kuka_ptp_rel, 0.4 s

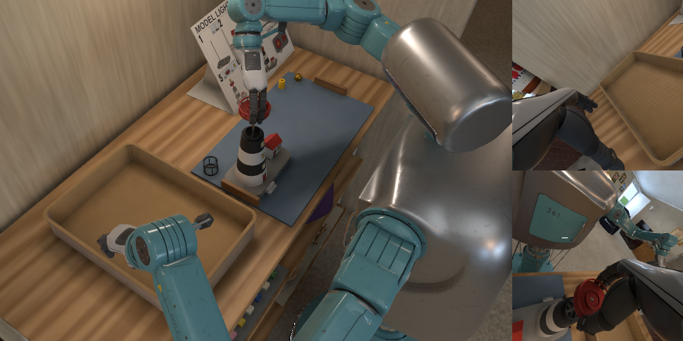R joints 111 17 -83 69 132 -91 -72, 479 -23 277, 1 1 -100, -64 77 1, 67, tips 15 5 124, 22 86 125, 4 87 125. L joints 11 82 24 121 78 -83 28, 443 422 247, 0 0 -100, -100 0 0, 96, tips 15 12 123, 21 -106 124, 4 -106 125. Torso joints 252. Base. Camera 85 647 975, 32 -56 -77, -84 -53 4

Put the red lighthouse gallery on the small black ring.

R: PTP_REL {A1 -3.83, A2 1.41, A3 -2.87, A4 3.46, A5 -2.03, A6 4.86, A7 -1.94}
R: GRIP(52.1)
L: PTP_REL {A1 0.06, A2 -0.01, A3 0.12, A4 -0.01, A5 0.07, A6 -0.12, A7 -0.03}
